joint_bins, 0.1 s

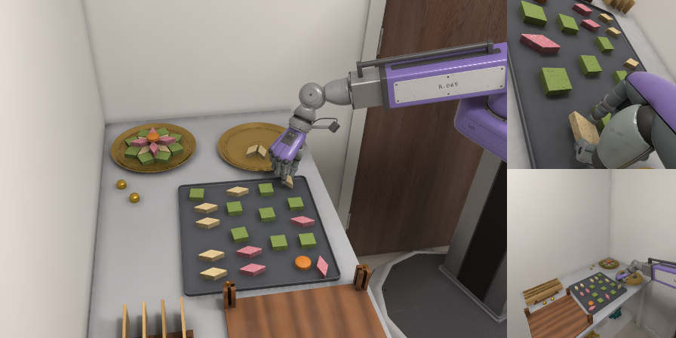R joints 37 75 57 36 -59 -71, 565 -256 858, -1 0 -100, 94 34 0, 4, tips 15 32 122, 15 67 123, 6 35 83, -8 31 75, -17 31 67. Torso joints 696. Camera 1209 662 1753, -40 -68 -61, -87 49 2

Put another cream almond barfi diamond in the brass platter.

134 131 136 130 117 117 0 128 128 128 128 128 128 128 128 127 128 128 128 128 128 127 128
